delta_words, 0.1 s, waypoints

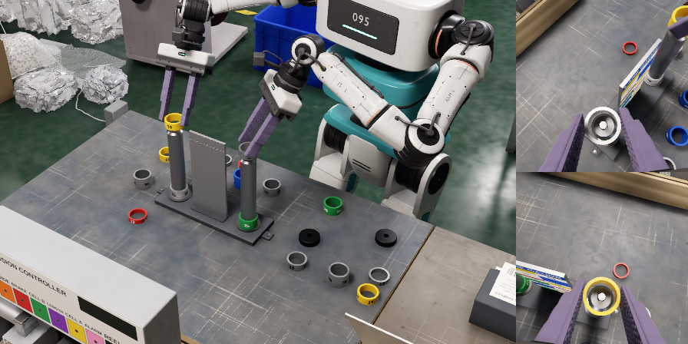R -192 936 1405, -21 87 -45, -91 0 42, 46. L -15 934 1294, -49 86 -13, -26 0 97, 46. Base. Camera 1187, 0 62 79, 100 -1 0

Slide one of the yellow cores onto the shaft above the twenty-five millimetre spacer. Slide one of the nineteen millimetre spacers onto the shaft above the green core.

R left 1 down 37 close 5 L left 1 down 33 close 6 B500500500
